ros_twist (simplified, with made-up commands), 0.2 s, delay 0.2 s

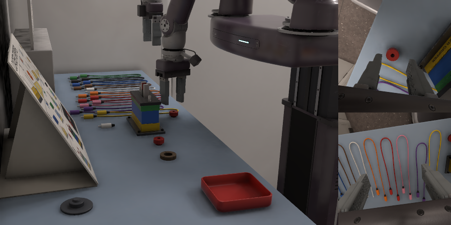R 234 -413 1059, 0 0 -100, 0 100 0, 94. L 231 -206 907, 0 0 -100, 96 27 0, 46. Base. Camera 671 1015 1264, -32 -90 -29, -94 33 1

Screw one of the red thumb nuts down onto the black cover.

right_twist: {linear: {x: 0.000, y: 0.000, z: 0.000}, angular: {x: 0.00, y: 0.00, z: 0.00}}
right_gripper: {position: 0.094}
left_twist: {linear: {x: -0.008, y: -0.005, z: -0.072}, angular: {x: 0.00, y: 0.00, z: 0.00}}
left_gripper: {position: 0.046}
cmd_vel: {linear: {x: 0.000, y: 0.000}, angular: {z: 0.00}}
